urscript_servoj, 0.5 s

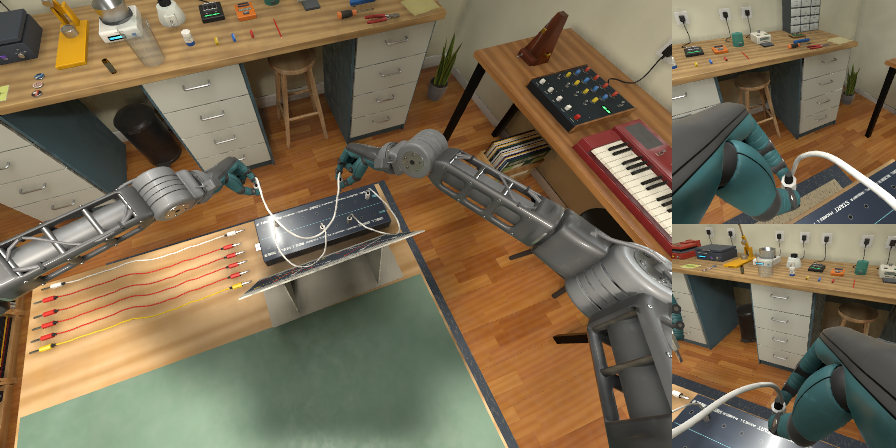R joints 64 34 -75 85 82 -42 30, 604 -15 274, -22 49 -85, 91 41 0, 2, tips 15 35 124, 16 59 125, 7 45 63, -11 43 55. L joints 68 62 -86 107 54 -35 76, 584 196 271, 6 -52 -85, -99 -12 1, 2, tips 15 -35 125, 16 -59 126, 6 -45 63, -10 -43 55. Torso joints 517. Base. Head 0 65. Camera 220 -1 839, 42 0 -91, 0 -100 0
servoj([1.1256, 0.5949, -1.3130, 1.4775, 1.4237, -0.7252, 0.5159]) # right
rq_move(249) # right
set_thumb([0.015, 0.035, 0.124]) # right
set_index([0.016, 0.059, 0.125]) # right
set_middle([0.007, 0.045, 0.063]) # right
set_ring([-0.011, 0.043, 0.055]) # right
servoj([1.1919, 1.0893, -1.4965, 1.8601, 0.9451, -0.6093, 1.3248]) # left
rq_move(250) # left
set_thumb([0.015, -0.035, 0.125]) # left
set_index([0.016, -0.059, 0.126]) # left
set_middle([0.006, -0.045, 0.063]) # left
set_ring([-0.010, -0.043, 0.055]) # left
set_torso([0.517])
set_base([0.000, 0.000, 0.0000])
set_head([-0.0011, 1.1358])

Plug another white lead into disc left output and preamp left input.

servoj([1.1253, 0.5933, -1.3140, 1.4790, 1.4213, -0.7244, 0.5197]) # right
rq_move(255) # right
set_thumb([0.016, 0.043, 0.122]) # right
set_index([0.017, 0.051, 0.122]) # right
set_ring([-0.011, 0.043, 0.056]) # right
servoj([1.1920, 1.0934, -1.4967, 1.8626, 0.9463, -0.6088, 1.3232]) # left
rq_move(255) # left
set_thumb([0.016, -0.044, 0.122]) # left
set_index([0.017, -0.049, 0.123]) # left
set_base([0.032, -0.093, -0.0865])
set_head([0.0013, 1.1350])
